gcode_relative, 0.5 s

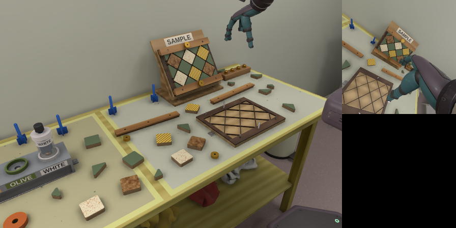R 477 198 325, 0 0 -100, 100 0 0, 96, tips 15 -12 123, 23 105 124, 6 106 125, -10 40 69, -22 38 62. Base. Camera -203 880 610, 74 -41 -53, -51 -86 -4

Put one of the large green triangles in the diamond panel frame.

G91 G1 X5.5 Y32.8 Z-40.5 A-0.1 B0.1 C-11.4 S54.0
M100 (thumb) 0.1 25.6 1.3
M100 (index) 0.2 -26.4 1.0
M100 (middle) 0.0 -23.3 0.0
